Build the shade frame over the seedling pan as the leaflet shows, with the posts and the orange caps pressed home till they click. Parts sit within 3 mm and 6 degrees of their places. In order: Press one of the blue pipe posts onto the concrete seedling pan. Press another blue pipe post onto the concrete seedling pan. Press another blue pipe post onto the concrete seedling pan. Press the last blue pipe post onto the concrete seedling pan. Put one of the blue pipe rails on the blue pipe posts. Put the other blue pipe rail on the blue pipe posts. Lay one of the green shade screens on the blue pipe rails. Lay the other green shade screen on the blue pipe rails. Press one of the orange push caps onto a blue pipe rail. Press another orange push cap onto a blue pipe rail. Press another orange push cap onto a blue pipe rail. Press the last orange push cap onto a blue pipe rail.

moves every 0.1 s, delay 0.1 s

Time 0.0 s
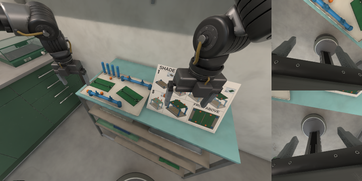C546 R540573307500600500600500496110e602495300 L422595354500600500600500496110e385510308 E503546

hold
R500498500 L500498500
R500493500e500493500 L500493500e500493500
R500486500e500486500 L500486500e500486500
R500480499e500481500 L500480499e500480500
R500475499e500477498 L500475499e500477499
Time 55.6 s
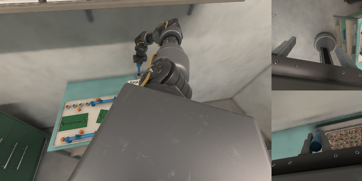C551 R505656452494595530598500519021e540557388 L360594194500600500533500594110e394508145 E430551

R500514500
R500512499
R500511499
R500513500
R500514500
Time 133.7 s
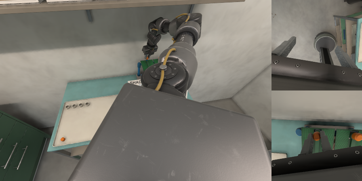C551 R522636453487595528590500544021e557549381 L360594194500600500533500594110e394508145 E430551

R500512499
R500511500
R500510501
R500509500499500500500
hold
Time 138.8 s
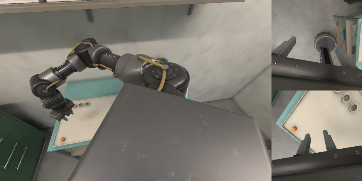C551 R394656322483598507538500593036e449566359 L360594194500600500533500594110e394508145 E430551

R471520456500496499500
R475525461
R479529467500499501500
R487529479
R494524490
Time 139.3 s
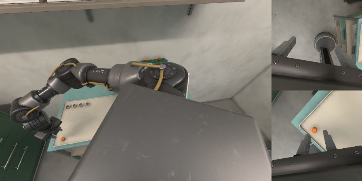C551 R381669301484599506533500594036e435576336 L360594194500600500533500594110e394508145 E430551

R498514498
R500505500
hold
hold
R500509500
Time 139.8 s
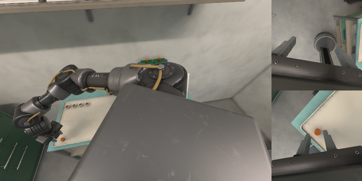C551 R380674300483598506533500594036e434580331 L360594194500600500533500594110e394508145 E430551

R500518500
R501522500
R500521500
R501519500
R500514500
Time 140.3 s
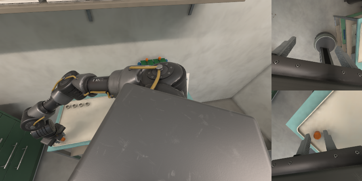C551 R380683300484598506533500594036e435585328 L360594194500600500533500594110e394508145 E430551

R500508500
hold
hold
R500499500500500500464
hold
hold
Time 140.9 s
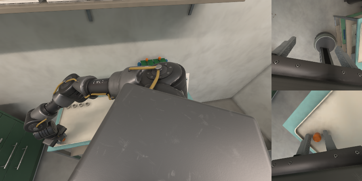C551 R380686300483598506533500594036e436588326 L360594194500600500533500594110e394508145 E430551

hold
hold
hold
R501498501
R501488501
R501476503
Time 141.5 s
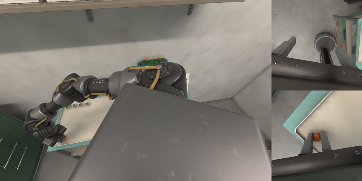C551 R380685300484598506533500594021e436587326 L360594194500600500533500594110e394508145 E430551

R505465509e501477523
R511460518e505473532
R518462529e512475540
R522468537e518478543
R525476542
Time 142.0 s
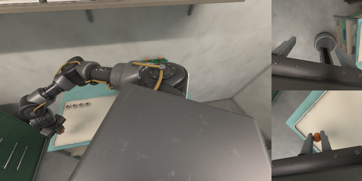C551 R385667309483598506533500594021e438577341 L360594194500600500533500594110e394508145 E430551

R527482546
R528489547
R528491547
R528494546
R528495547e536489532
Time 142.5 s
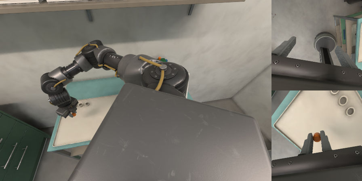C551 R399659333483598506533500594021e453570363 L360594194500600500533500594110e394508145 E430551

R528498547
R528498547
R529500547
R528500547
R528500548
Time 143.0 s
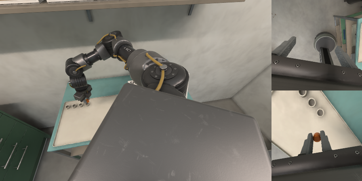C551 R414658359484598506533500594021e474566378 L360594194500600500533500594110e394508145 E430551

R528499547e538491516
R529497546
R531494545
R534490539
R539486534
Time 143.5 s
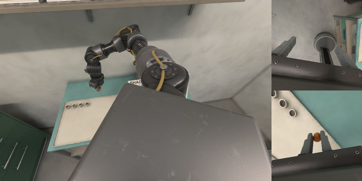C551 R430656384483598505533500594021e494563387 L360594194500600500533500594110e394508145 E430551

R545482526
R548481518
R550482514
R551484513
R550485513
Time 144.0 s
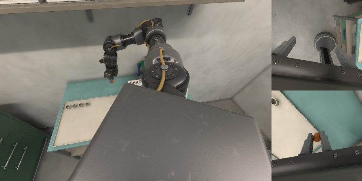C551 R454647396483598506533500594021e520557390 L360594194500600500533500594110e394508145 E430551

R551486513
R551487513
R552487513
R551487513
R552487513e543495483
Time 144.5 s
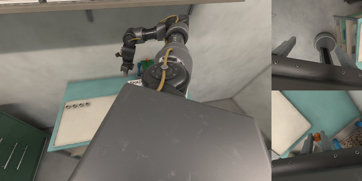C551 R482640403483598506533500594021e546551386 L360594194500600500533500594110e394508145 E430551

R552488514e540498481
R552489514e539498480
R551489513
R552490513
R548491513
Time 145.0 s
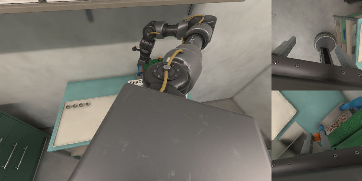C551 R510633411483598506533500594021e568549376 L360594194500600500533500594110e394508145 E430551

R542493512
R533497509
R522500506
R511501503
Re502503499
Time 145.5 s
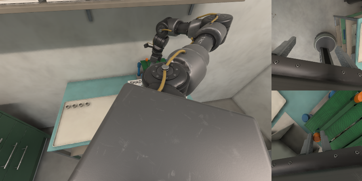C551 R527631416483598506533500594021e577545369 L360594194500600500533500594110e394508145 E430551

hold
hold
R499506499
R499512499
R499514499
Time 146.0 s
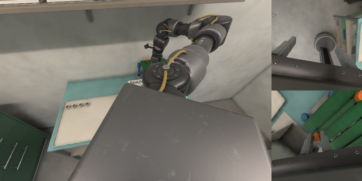C551 R528633416483598506533500594021e578547369 L360594194500600500533500594110e394508145 E430551

R500512500
R500512500
R500513500
R500513500
R500511500
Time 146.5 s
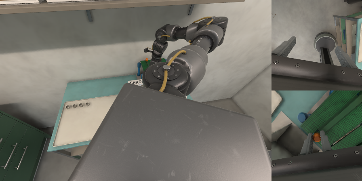C551 R527640416483598506533500594021e576548370 L360594194500600500533500594110e394508145 E430551

hold
R500509500
hold
hold
hold
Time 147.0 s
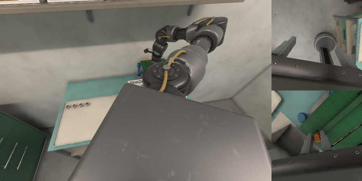C550 R527640417483598507533499594021e576548371 L360594194500600500533500594110e394509146 E430551

hold
R500505500
R501502500499500500515
R501501500
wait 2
R500497499
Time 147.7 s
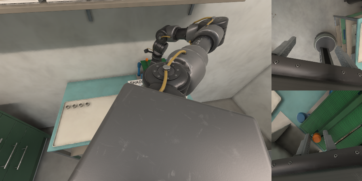C551 R528641416483598506533500594036e577548369 L360594194500600500533500594110e394508144 E430551

R500489499
R500481499
R504473495e508496492
R508470488e514489487
R514477480e516482483
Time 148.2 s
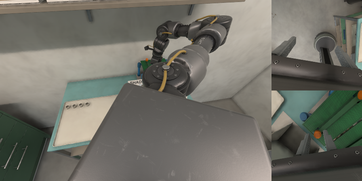C551 R528633415483598506533500594036e579547367 L360594194500600500533500594110e394508144 E430551

R518486474e519485479
R516492476e518493480
R512495483
R506499492
hold
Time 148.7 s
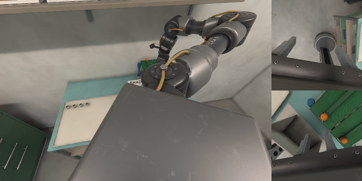C551 R536626405483598506533500594036e588541358 L360594194500600500533500594110e393508145 E430551

hold
R500500500
hold
hold
hold
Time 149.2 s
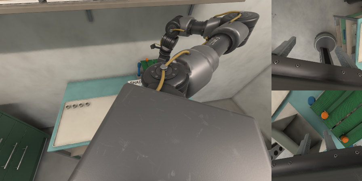C551 R537626404483598506533500594036e589541357 L360594194500600500533500594110e394508145 E430551

R500500500
hold
hold
hold
hold
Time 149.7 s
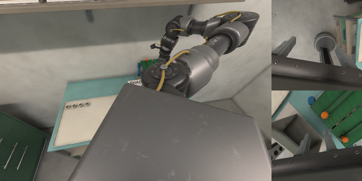C551 R537626404483598506533500594036e589541357 L360594194500600500533500594110e394508145 E430551

hold
hold
hold
hold
hold
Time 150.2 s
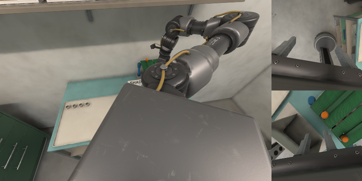C551 R536626404483598506533500594036e589541357 L360594194500600500533500594110e394508145 E430551

done
